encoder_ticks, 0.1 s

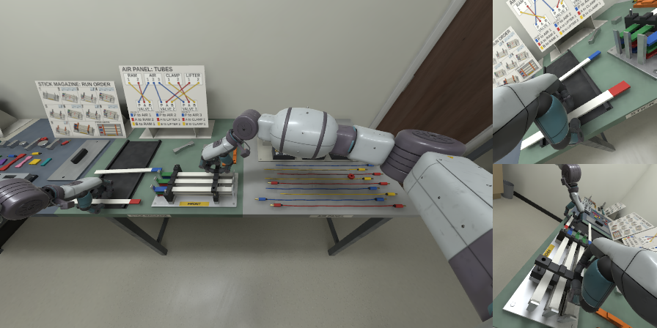R joints 96 29 -86 102 88 -51 -19, 625 120 913, -4 5 -100, 6 100 4, 4, tips 24 40 133, 27 74 134, 9 56 79. L joints 119 97 -124 113 55 -31 35, 533 572 835, 0 0 -100, -100 1 0, 14, tips 24 -34 133, 26 -83 135, 9 -54 92. Torso joints 475. Base. Head 0 48. Camera 198 0 1435, 67 0 -74, 0 -100 0
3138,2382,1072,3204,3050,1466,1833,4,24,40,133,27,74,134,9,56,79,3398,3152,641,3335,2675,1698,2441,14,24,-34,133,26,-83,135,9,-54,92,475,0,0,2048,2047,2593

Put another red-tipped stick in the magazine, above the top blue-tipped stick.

3132,2381,1070,3200,3046,1470,1829,0,26,45,132,28,68,131,9,55,80,3395,3149,637,3333,2664,1705,2452,14,25,-33,133,26,-83,135,9,-55,92,475,0,0,2048,2048,2592
